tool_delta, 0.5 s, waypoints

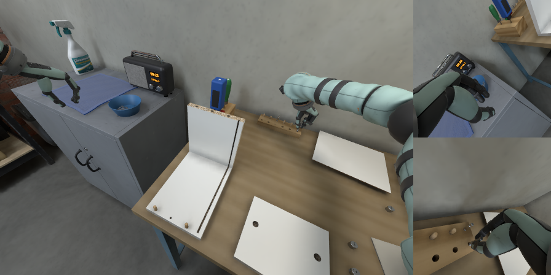R 397 390 508, -1 100 1, 100 1 7, 0, tips 13 31 104, 14 47 105, 5 37 57. L -386 254 409, 0 100 0, -58 0 -82, 18, tips 13 -24 105, 20 -55 105, 6 -55 105. Base. Head -14 32. Camera 441, 3 68 73, 100 -4 0

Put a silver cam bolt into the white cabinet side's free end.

R496493412500500484500t501504499i500498499m500500499 L500500500500500500499t500500499i500501500m500500500 B500500500
